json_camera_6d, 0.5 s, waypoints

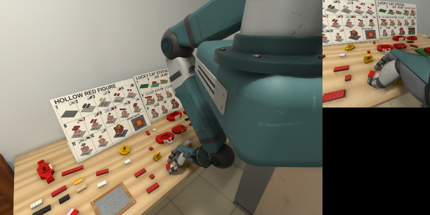R 39 236 634, -60 72 33, -7 -47 88, 21, tips 15 22 124, 15 72 125, 6 43 74. Base. Camera 533, -3 -88 -47
{"arm": {"position": [0.039, 0.236, 0.634], "rotation": [-0.794, -0.509, -0.333, -0.071, -0.466, 0.882], "gripper": 0.021, "thumb": [0.015, 0.022, 0.124], "index": [0.015, 0.072, 0.125], "middle": [0.006, 0.043, 0.074]}, "base": [0.000, 0.000, 0.000]}

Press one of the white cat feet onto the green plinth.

{"arm": {"position": [0.039, 0.242, 0.637], "rotation": [-0.791, -0.511, -0.336, -0.071, -0.469, 0.881], "gripper": 0.012, "thumb": [0.015, 0.028, 0.124], "index": [0.015, 0.066, 0.125], "middle": [0.007, 0.043, 0.075]}, "base": [0.000, 0.000, 0.000]}
